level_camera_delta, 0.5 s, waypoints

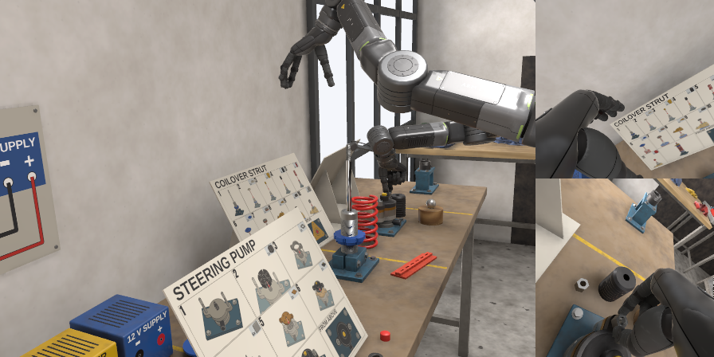R 383 458 1650, 0 100 0, 58 0 82, 5, tips 13 33 124, 16 60 125, 7 45 63, -10 43 56, -22 42 51. L 103 66 1317, 0 100 0, 88 0 -47, 96, tips 15 12 123, 21 -106 124, 4 -106 125, -13 -107 122, -28 -104 102. Base. Camera 567, -1 23 97, 100 5 0

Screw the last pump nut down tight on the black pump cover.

R500500500500473500507t501494500i500506500m500500500r500500500l500500500 L500500500500500500500 B500500500
